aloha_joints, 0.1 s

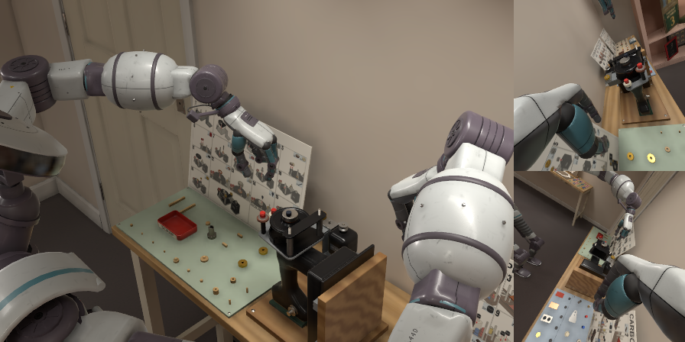R joints 126 66 -77 90 117 -94 -53, 675 -411 1178, -2 -17 -99, 11 98 -17, 0, tips 21 49 152, 25 65 155, 9 55 85. L joints 125 50 -95 100 106 -51 -19, 755 115 1043, 2 -4 -100, -43 90 -5, 21, tips 22 -29 153, 22 -86 154, 8 -54 92. Torso joints 424. Base. Camera -111 -908 1948, 53 63 -56, 75 -67 -4
[2.185, 0.868, -1.661, 1.746, 1.855, -0.894, -0.330, 0.17, 0.022, -0.029, 0.153, 0.022, -0.086, 0.154, 0.008, -0.054, 0.092, 2.202, 1.152, -1.347, 1.577, 2.036, -1.647, -0.926, 0.00, 0.021, 0.049, 0.152, 0.025, 0.065, 0.155, 0.009, 0.055, 0.085, 0.424, 0.000, 0.000, 0.000]

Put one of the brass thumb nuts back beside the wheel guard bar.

[2.102, 0.850, -1.664, 1.694, 1.889, -0.868, -0.486, 0.18, 0.022, -0.028, 0.153, 0.022, -0.087, 0.154, 0.008, -0.055, 0.093, 2.203, 1.152, -1.347, 1.576, 2.036, -1.648, -0.926, 0.00, 0.021, 0.051, 0.152, 0.025, 0.063, 0.154, 0.009, 0.054, 0.086, 0.424, 0.000, 0.000, 0.000]
